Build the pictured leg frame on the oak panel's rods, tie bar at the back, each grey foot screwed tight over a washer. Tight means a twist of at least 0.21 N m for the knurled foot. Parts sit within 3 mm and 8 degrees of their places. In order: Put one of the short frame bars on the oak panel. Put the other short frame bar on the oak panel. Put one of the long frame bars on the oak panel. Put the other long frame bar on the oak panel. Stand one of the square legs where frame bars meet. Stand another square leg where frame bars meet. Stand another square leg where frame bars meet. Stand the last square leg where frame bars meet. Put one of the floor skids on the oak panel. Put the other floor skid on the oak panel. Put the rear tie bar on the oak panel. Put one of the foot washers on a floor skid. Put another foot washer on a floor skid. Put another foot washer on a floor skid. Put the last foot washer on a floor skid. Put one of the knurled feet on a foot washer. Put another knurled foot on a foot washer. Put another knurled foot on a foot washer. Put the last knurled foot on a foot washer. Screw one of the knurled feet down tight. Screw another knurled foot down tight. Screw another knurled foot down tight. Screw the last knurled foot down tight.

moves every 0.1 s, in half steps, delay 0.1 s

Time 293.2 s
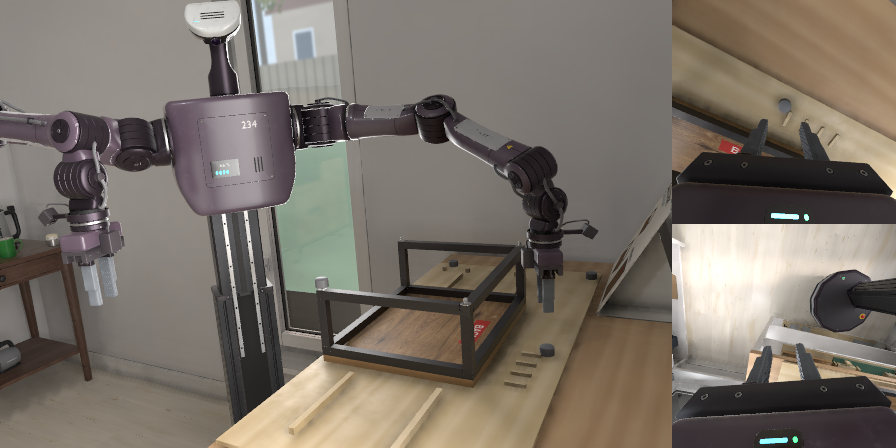C512 R390574490500600500522500597034e329491529 L599614526499600501484500401045e557514580

L499556502
L497546503
L497534503
L498526504
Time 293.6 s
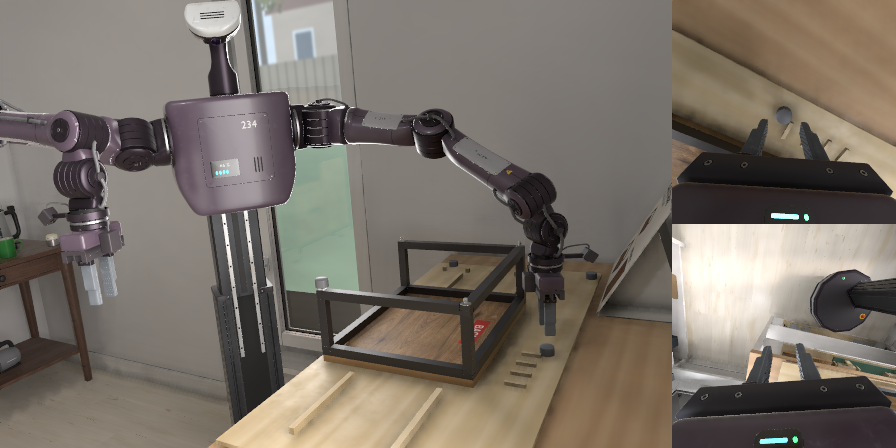C512 R390574490500600500522500597034e329491529 L599625526500600500485500401045e555521577

L497512501
hold
L497498503
hold
hold
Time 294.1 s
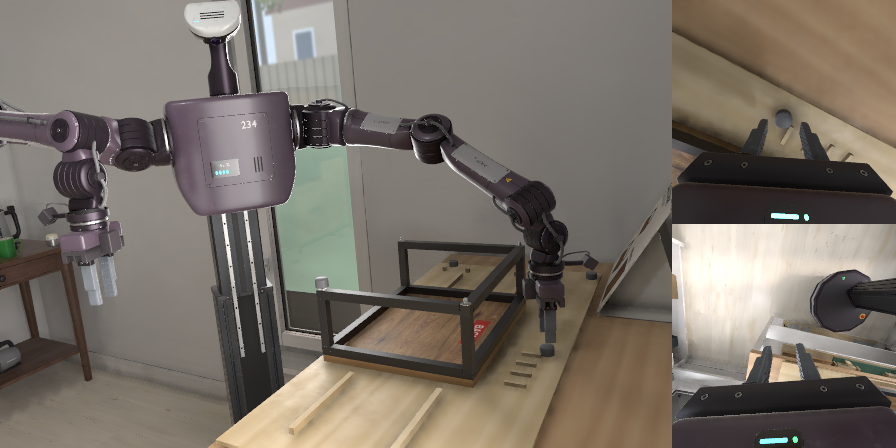C512 R390574490500600500522500597034e329491529 L599627525500600500485500401045e554523576

hold
L496496505
L494496504
hold
hold
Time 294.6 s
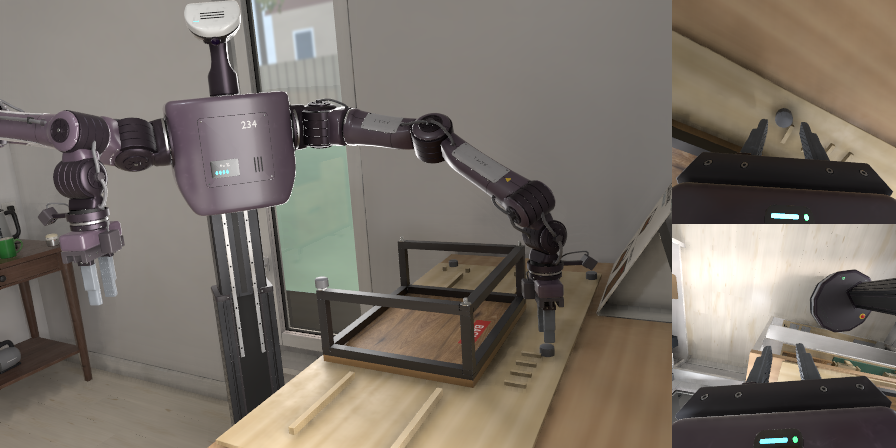C512 R390574490500600500522500597034e329491529 L599627526500600500485500401045e554522577

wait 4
L497504503
L497514503
L498520504
L498522504
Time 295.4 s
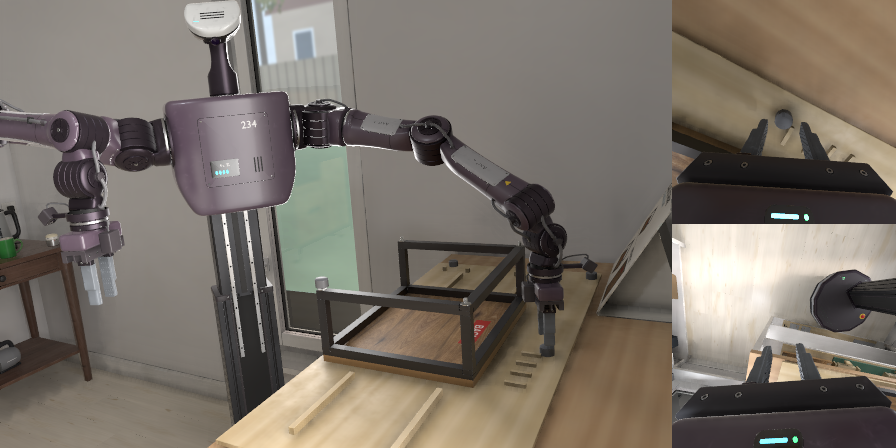C512 R390574490500600500522500597034e329491529 L599630526500600500485500401045e553525575

L497522503
L497520503
L497516503
L497512503
